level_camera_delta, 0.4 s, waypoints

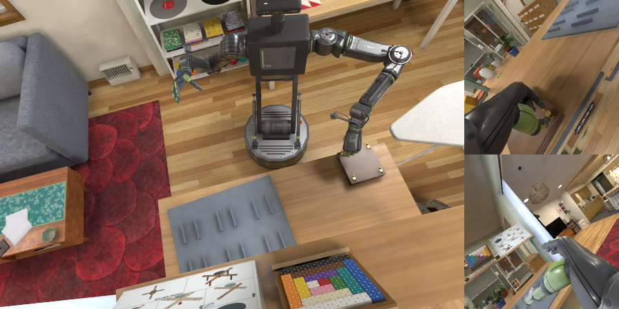R -336 1015 770, 56 8 -83, -77 -32 -55, 96, tips 15 -12 123, 21 106 124, 4 106 125, -13 107 122, -28 104 102. L 373 1293 558, 0 100 0, 21 0 98, 9, tips 15 -29 125, 16 -63 126, 6 -43 75, -10 -40 66, -22 -39 59. Base. Camera 2226, -12 91 40, 99 14 0

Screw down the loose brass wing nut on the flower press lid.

L500499498500408500499t500501500i500500500m500500500r500500500l500500500 B500500500
